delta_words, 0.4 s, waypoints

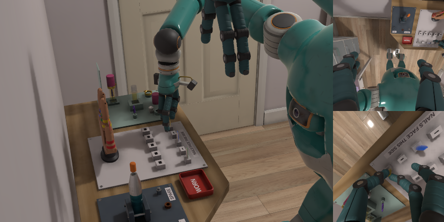R -20 652 1133, 0 100 1, -40 1 -92, 22, tips 0 -7 144, 12 58 147, -12 8 145. L 76 276 697, 0 100 0, -25 0 97, 126, tips 0 75 145, 12 -74 147, -12 -74 147. Base. Camera 1484, -3 49 87, 100 5 0

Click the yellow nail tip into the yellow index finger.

R right 0 close 18t500506498i500500500m500496498 B500500500
